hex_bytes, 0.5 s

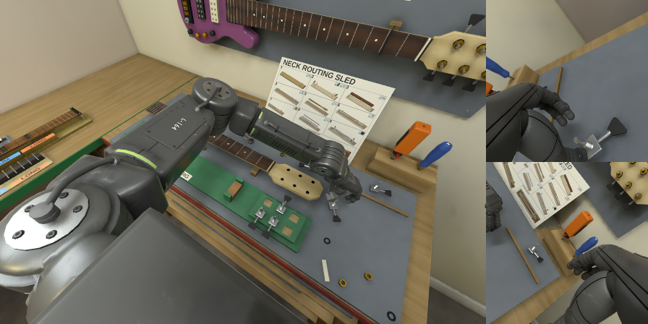R 488 356 115, 0 100 0, 18 0 98, 81, tips 13 -10 103, 18 89 104, 3 90 105, -11 90 102, -24 88 86. L 296 534 272, 0 100 0, -100 0 3, 36, tips 13 -15 104, 20 -63 105, 6 -64 106, -8 -34 55, -18 -33 49. Base. Head 33 52. Camera 615, 0 79 61, 100 0 0

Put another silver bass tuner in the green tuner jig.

8008008008008008000008008008008008008008008008008008008008008008007E48028997FC8057E38E3800800800800800800800800800800800800800800800800800800800800
